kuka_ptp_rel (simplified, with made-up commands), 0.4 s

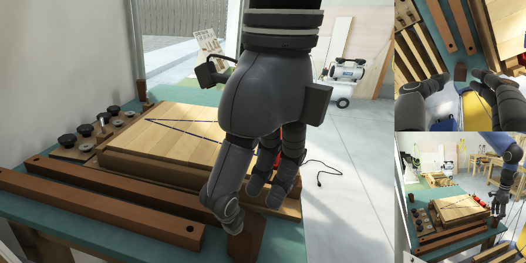R joints 98 1 -121 121 -59 -9 -54, 473 110 107, 1 0 -100, -19 -98 0, 44, tips 0 -34 177, 15 33 178, -15 32 178. Torso joints 844. Base. Camera 416 316 310, 49 -74 -46, -83 -55 1

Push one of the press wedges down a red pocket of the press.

PTP_REL {A1 -2.02, A2 -0.35, A3 -1.34, A4 -1.43, A5 0.61, A6 -1.71, A7 -1.11}
GRIP(43.8)
